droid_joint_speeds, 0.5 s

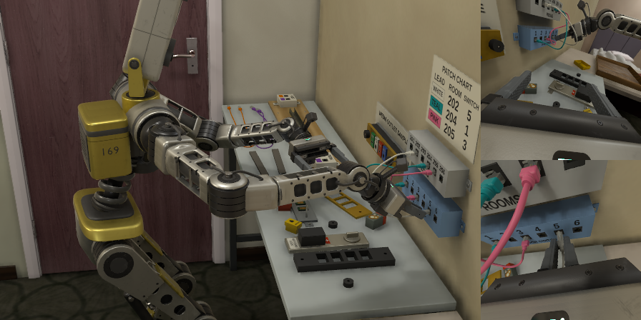R joints 84 83 -84 84 77 -34 -164, 567 -555 174, 83 -11 -55, -14 -99 -1, 13. L joints 52 -4 -48 69 -88 44 -54, 504 -220 157, 10 -98 -15, -100 -10 0, 110. Torso joints 338. Base. Camera -307 -1661 939, 32 85 -42, 93 -36 0

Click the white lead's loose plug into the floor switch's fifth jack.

[0.10, -0.13, 0.05, -0.08, -0.11, -0.42, 0.18, 0.92, 0.00, 0.00, 0.00, 0.00, 0.00, 0.00, 0.00, 0.00, 0.000, 0.000, 0.000, 0.000]
